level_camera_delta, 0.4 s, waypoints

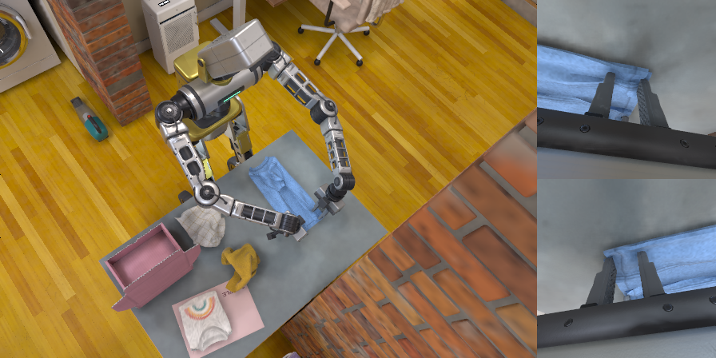R 239 1527 503, 30 93 23, -62 0 79, 28. L 324 1527 569, -29 93 -23, 62 0 -79, 29. Base. Camera 1546, 8 90 42, 100 -8 0

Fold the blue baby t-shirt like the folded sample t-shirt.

R497502504500500501488 L497502505501500500487 B500500500
